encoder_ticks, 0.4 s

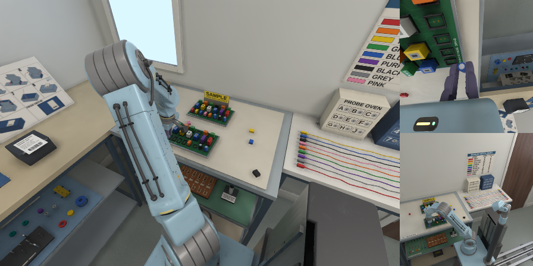R joints 24 32 -34 112 17 54 -98, 370 -339 71, 6 7 -100, -11 99 6, 14. Torso joints 483. Base. Head -63 43. Camera -23 111 626, 33 -65 -68, -89 -45 0
2326,2409,1664,3323,2239,2664,934,14,483,0,0,2048,1332,2537

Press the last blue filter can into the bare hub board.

2191,2561,1483,3239,1852,2909,1079,0,484,0,0,2048,1332,2537
